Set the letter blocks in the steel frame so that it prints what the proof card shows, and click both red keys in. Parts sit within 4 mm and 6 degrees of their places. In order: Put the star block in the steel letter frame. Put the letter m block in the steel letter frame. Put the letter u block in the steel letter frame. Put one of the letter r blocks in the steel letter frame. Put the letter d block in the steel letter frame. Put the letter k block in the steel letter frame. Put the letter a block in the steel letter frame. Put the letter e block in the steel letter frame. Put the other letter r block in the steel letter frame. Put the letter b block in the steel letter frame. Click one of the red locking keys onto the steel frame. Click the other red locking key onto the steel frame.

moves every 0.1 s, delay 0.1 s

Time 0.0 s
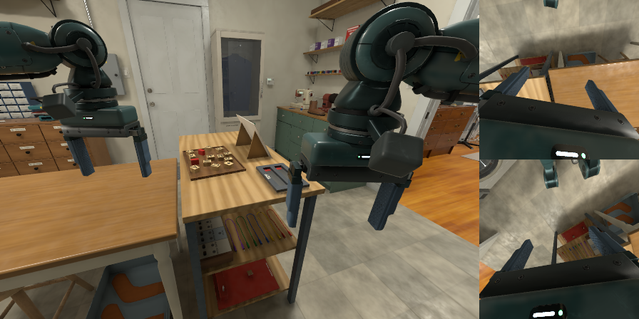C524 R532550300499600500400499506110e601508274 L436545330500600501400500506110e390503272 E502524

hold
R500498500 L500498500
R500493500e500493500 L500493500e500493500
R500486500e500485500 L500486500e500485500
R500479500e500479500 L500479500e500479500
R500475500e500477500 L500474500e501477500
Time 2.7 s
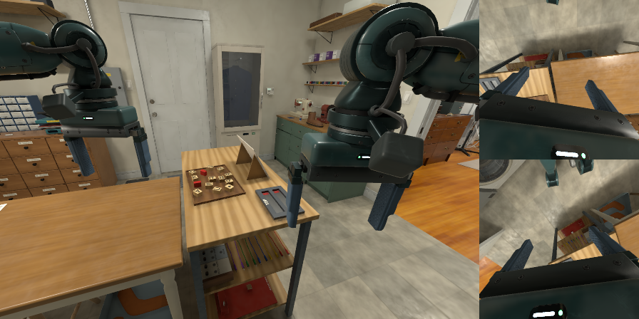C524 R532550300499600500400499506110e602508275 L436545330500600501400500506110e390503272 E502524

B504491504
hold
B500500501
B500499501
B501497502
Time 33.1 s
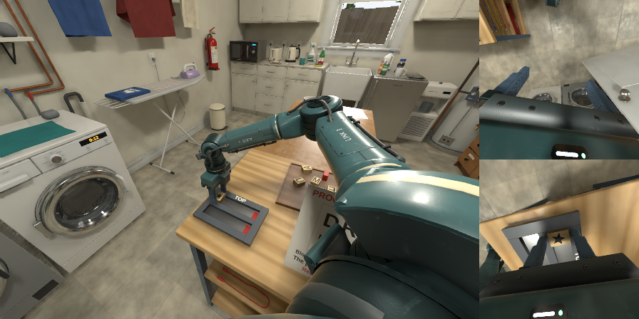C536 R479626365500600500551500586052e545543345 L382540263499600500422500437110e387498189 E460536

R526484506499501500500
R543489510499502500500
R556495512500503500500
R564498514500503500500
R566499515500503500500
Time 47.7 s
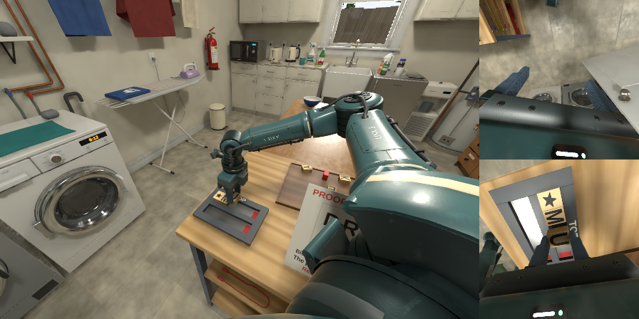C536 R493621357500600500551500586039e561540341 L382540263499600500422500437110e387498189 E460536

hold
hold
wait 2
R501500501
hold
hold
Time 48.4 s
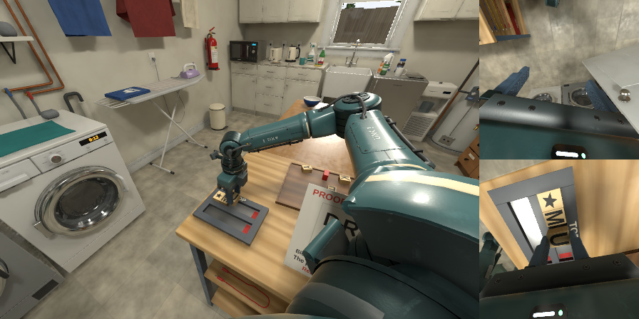C536 R493621357500600500551500586039e561541341 L382540263499600500422500437110e387498189 E460536

hold
R500505500
R500509500
R500513500
R499513500
R498511500
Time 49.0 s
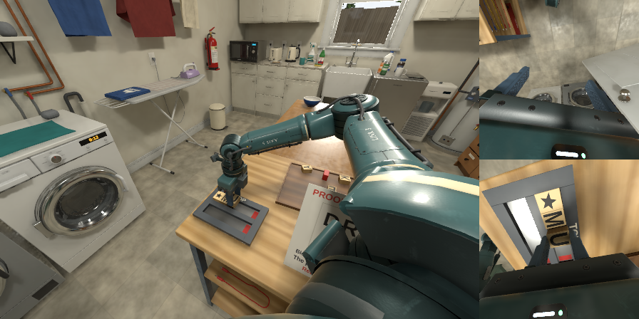C536 R493625357500600500551500586039e560542342 L382540263499600500422500437110e387498189 E460536

R498509502
R498505502
hold
hold
hold
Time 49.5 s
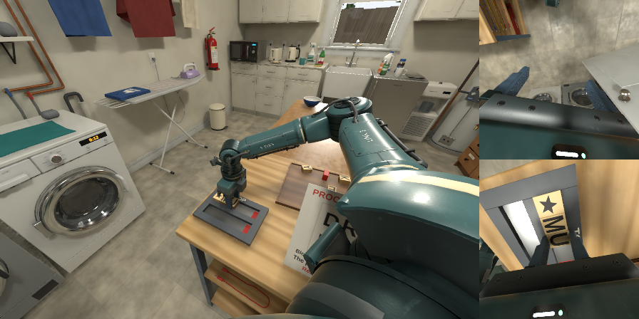C536 R493628358500600500551500586039e559543342 L382540263499600500422500437110e387498189 E460536

R500500500500500500513
hold
hold
hold
R500496500
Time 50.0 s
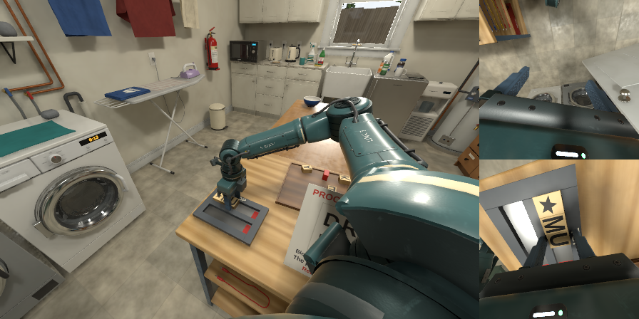C536 R493628357500600500551500586052e559543342 L382540263499600500422500437110e387498189 E460536

R500490500
R504484501
R511480502500499500500
R526482504500497500500
R543488507500496500500
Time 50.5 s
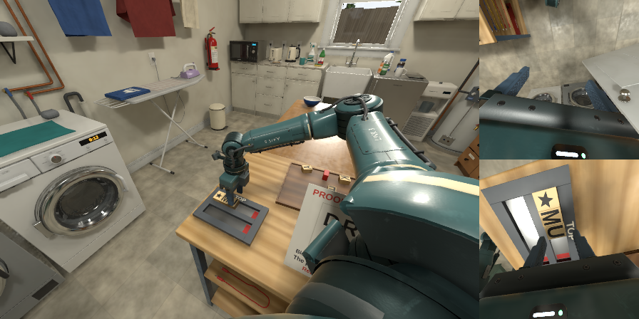C536 R496621358500600500550500587052e562541341 L382540263499600500422500437110e387498189 E460536

R557494509500495500500
R563498510499494500500
R566499509500493499500
R567500507500493499500
R567500503500493500500
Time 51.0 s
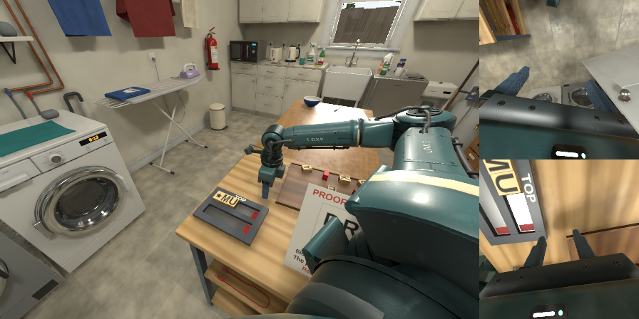C536 R523619362500600500542500591052e586544328 L382540263500600500422500437110e387498189 E460536

R567500499500493500500
R567500495500493499500e534514453
R567500490500493499500
R565500486500493500500
R565500481500493499500e521510449
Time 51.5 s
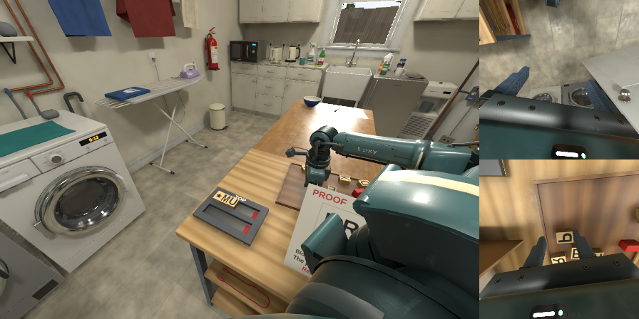C536 R561619359499600500529500596052e606550304 L382540263500600500422500437110e387498189 E460536

R564500479500493499500e516508451
R563500477499493499500e512506453
R559500477499493500500
R550501479500494500500
R538504485500495499500
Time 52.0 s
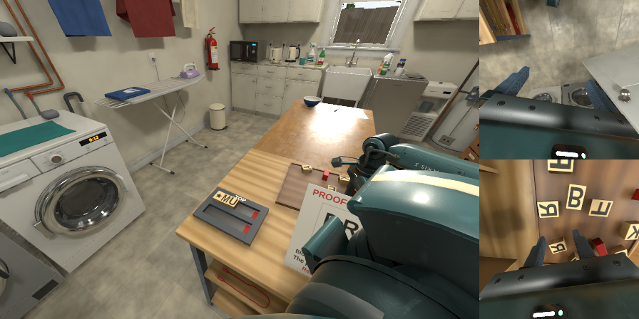C536 R593619347499600500517500599052e614554278 L382540263500600500422500437110e387498189 E460536

R524506491e501502486
R512506496
R504503498500500500500
hold
hold
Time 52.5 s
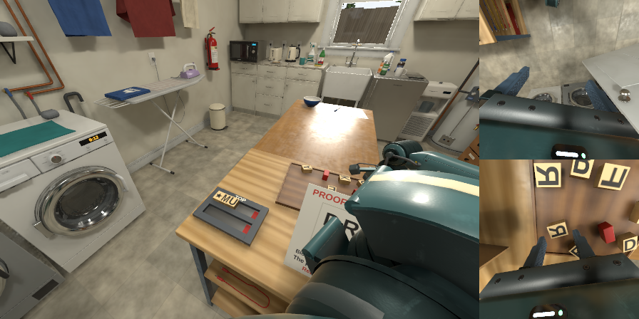C536 R602621343500600500513500599052e615554271 L382540263499600500422500437110e387498189 E460536

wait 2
R499503500500498500500
R498507500500496500500
R498513499500496500500
R499517499500496500500
R499515499
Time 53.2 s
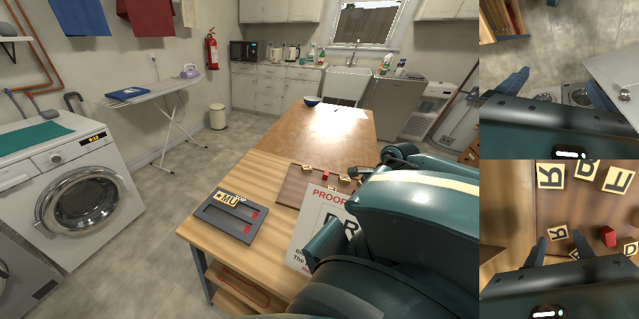C536 R602624343500600500509500600052e615554271 L382540263499600500422500437110e387498189 E460536

R499510500
R500505501
hold
R500500500
R500500500500500500460
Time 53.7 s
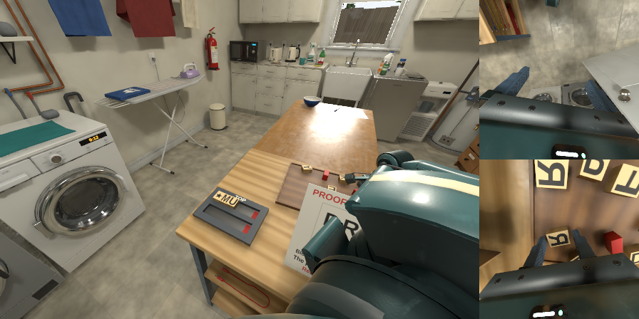C536 R602629343500600500507500600052e614554272 L382540263499600500422500437110e387498189 E460536

R500500500500500500460
R500501500500500500460
R500500500500500500460
R500500500500500500490
R500500500500500500490
R500500500500500500490
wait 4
R500494500e500501498
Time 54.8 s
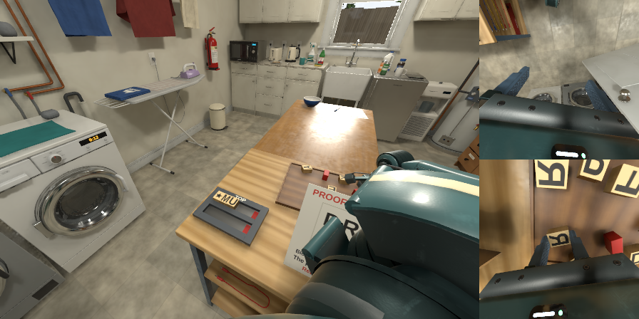C536 R602629343500600500507500600039e614554272 L382540263499600500422500437110e387498189 E460536

R499487500e500501497
R496479501e500499499
R490475503500501500500
R476478509500504500500
R461485515500506500500
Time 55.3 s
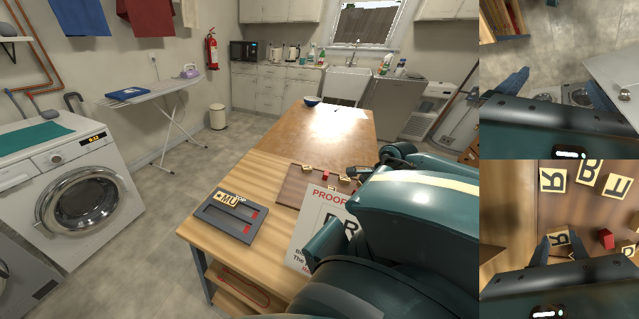C536 R600621343500600500507500600039e614554272 L382540263499600500422500437110e387498189 E460536

R448492521500507500500e495499536
R442498523500507500500e491501544
R438500522500508500500e488500547
R438500519500508501500
R437500515500508501500
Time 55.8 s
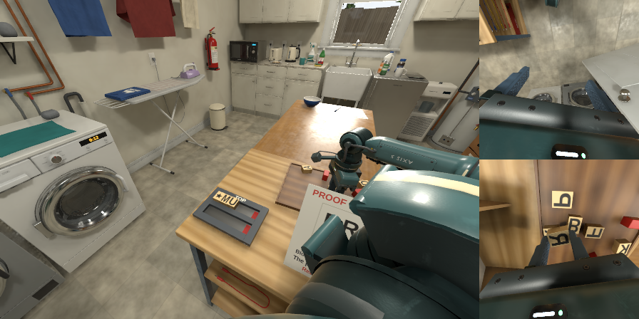C536 R577618353501600500518500598039e611553291 L382540263499600500422500437110e387498189 E460536

R436500511500509500500
R435500506501509500500
R435500501501509501500
R435500496500509501500
R435500492500508501500
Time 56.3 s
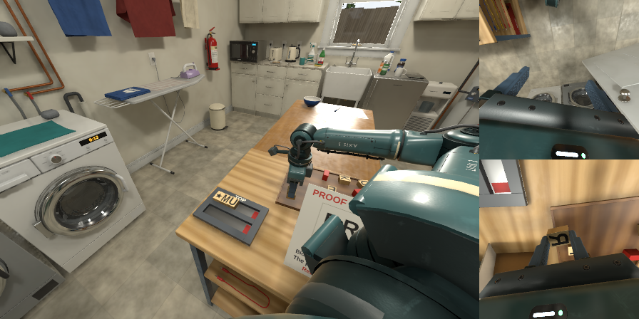C536 R544617359501600500533500594039e599547315 L382540263499600500422500437110e387498189 E460536

R436501490500508501500
R438501488500508500500e454488534
R447503489500507500500e455489529
R458504491500506501500
R472507493500504501500
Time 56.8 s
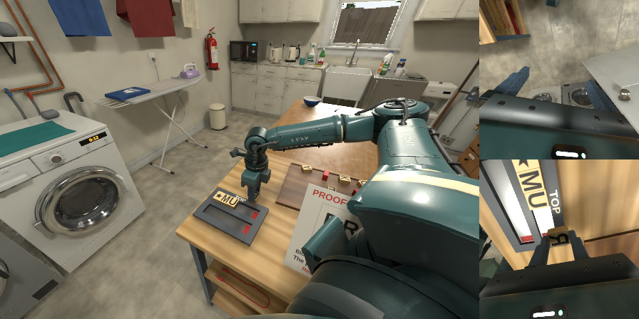C536 R508618355501600500547500588039e576541335 L382540263499600500422500437110e387498189 E460536

R484507497
R493506499500501500500
R498504500
R500502500
hold
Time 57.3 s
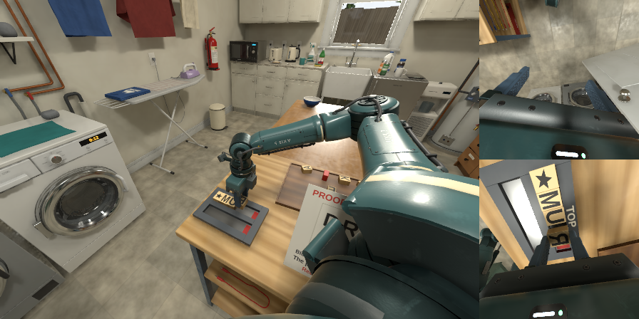C536 R500621353500600500551500586039e568541339 L382540263499600500422500437110e387498189 E460536

hold
R499505500
R498510500
R499514500
R500514500
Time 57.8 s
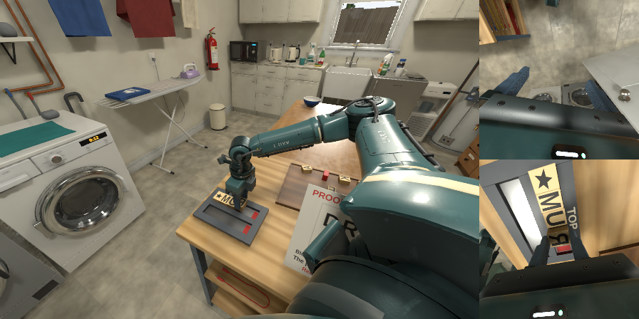C536 R500623353500600500551500586039e567542339 L382540263499600500422500437110e387498189 E460536

R498512501
R497509501
hold
hold
hold
R500502500500500500513
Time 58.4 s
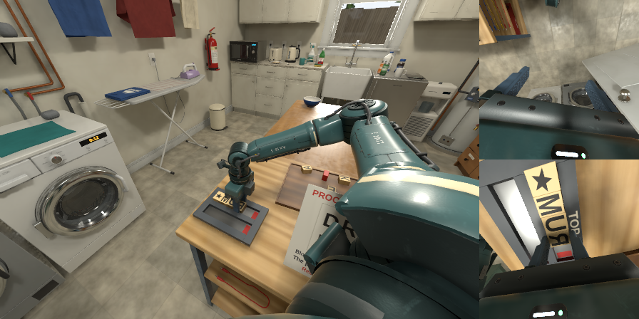C536 R499628354500600500551500586039e565544340 L382540263499600500422500437110e387498189 E460536

hold
hold
hold
R500496500
R500489500
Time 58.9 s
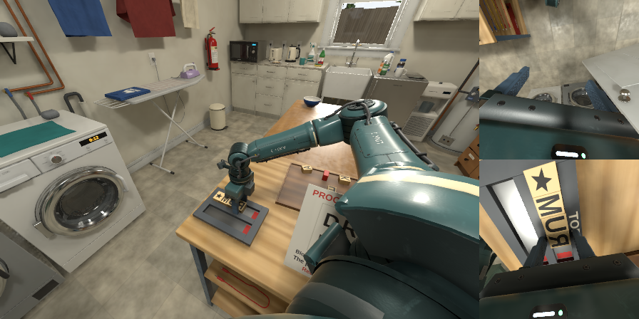C536 R499629354500600500551500586052e565544340 L382540263499600500422500437110e387498189 E460536

R504484501500501500500
R512481503500503500500
R526484507500506500500
R542489510500509500500
R556495513500512500500
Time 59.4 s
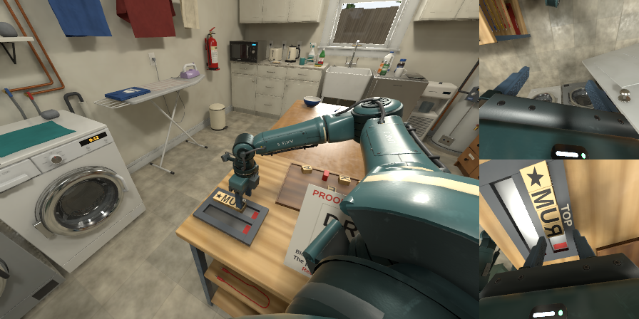C536 R504621355500600500555500584052e572542337 L382540263500600500422500437110e387498189 E460536

R563498514500514500500
R567499515500515500500
R567500516500515499500
R566500516500515499500e531510465
R566500515500515499500e526511466
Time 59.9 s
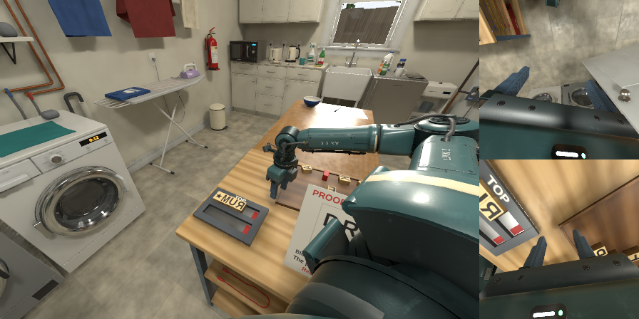C536 R536620362500600500574500568052e595546320 L382540263500600500422500437110e387498189 E460536

R567500514500516500500e523512467
R567500515500516500500
R567500515500515499500
R566499515500515499500
R567500515501515499500e506504488
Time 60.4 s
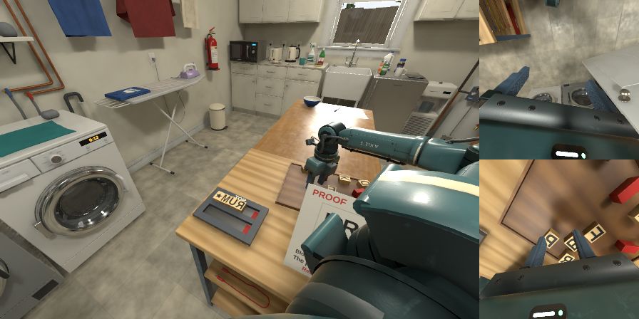C536 R571620369499600500589501545052e606550305 L382540263499600500422500437110e387498189 E460536

R567500516501515499500e503503493
R567500516500515499500e499502501
R566499516500515499500
R562500515501514499500
R554501513501512499500
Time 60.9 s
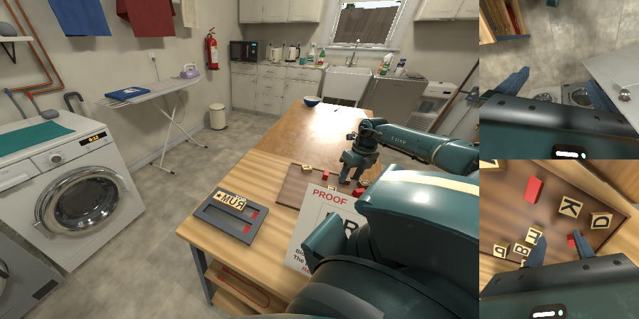C536 R603620375500600499598501521052e606551303 L382540263500600500422500437110e387498189 E460536

R540504510500509499500
R525506507500506499500
R513505505
hold
hold
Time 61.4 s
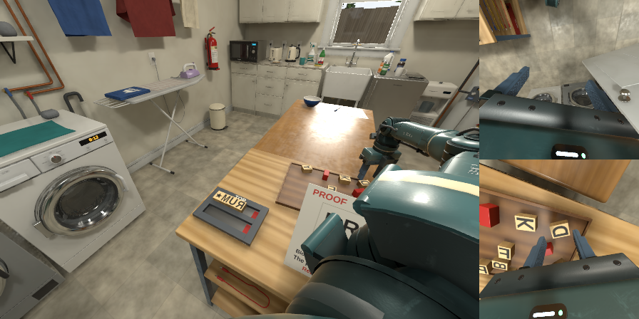C536 R625621379500600500600500504052e602549311 L382540263499600500422500437110e387498189 E460536

hold
hold
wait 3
R499501500
hold
hold
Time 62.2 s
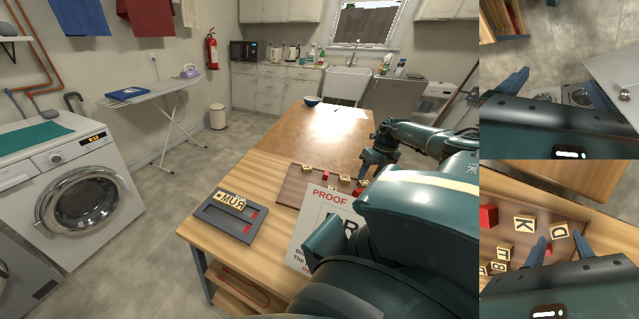C536 R625622380500600500600500504052e601548311 L382540263499600500422500437110e387498189 E460536

hold
R500503499
R501507499
R501513500
R500516501
R499515500
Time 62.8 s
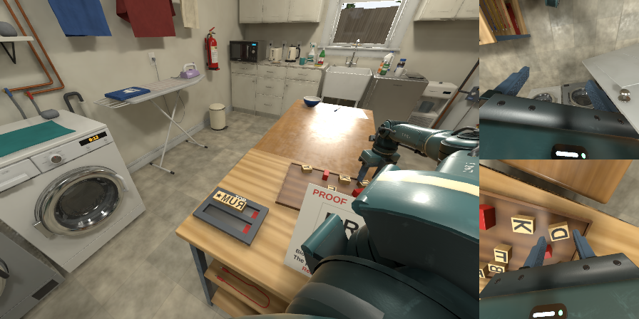C536 R625625380500600500600500504052e601548313 L382540263499600500422500437110e387498189 E460536

R500510500
R500505500
hold
hold
R500500500500500500460
